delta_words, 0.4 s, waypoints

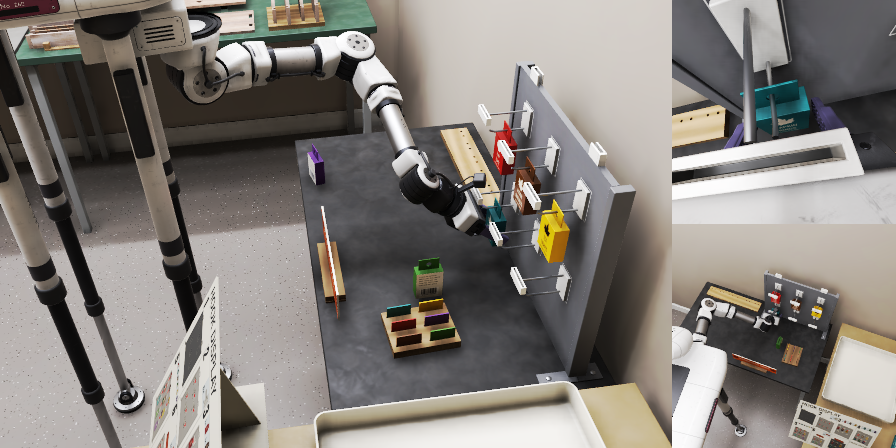R 308 964 1186, 78 61 9, 11 1 -99, 73. Base. Camera 1769, -3 62 78, 100 5 0

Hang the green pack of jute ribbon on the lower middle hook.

R left 5 up 4 open 7 B500500500
